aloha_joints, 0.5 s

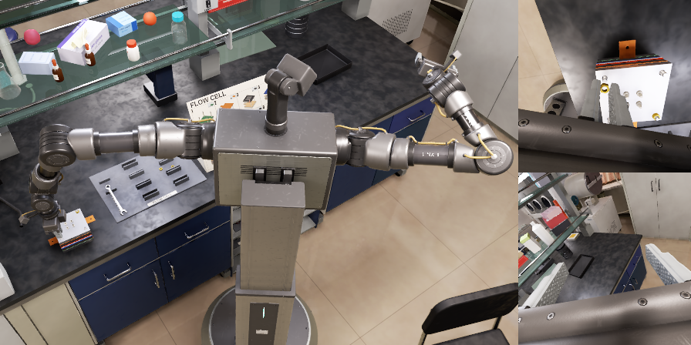R joints 61 113 -20 139 -61 -16 -28, 403 -540 644, 93 -22 -29, -28 -94 -18, 110. L joints 52 108 -130 84 -14 17 -2, 8 757 114, 1 0 -100, 97 24 1, 13. Torso joints 926. Base. Camera -1045 56 1710, 65 -1 -76, 3 -100 3
[0.910, 1.880, -2.266, 1.458, -0.240, 0.300, -0.034, 0.12, 1.068, 1.974, -0.344, 2.434, -1.072, -0.280, -0.494, 1.00, 0.926, 0.000, 0.000, 0.000]

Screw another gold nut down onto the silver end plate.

[1.167, 1.949, -2.303, 1.440, -0.474, 0.261, 0.898, 0.10, 1.057, 1.972, -0.332, 2.433, -1.074, -0.280, -0.490, 1.00, 0.925, 0.000, 0.000, 0.001]
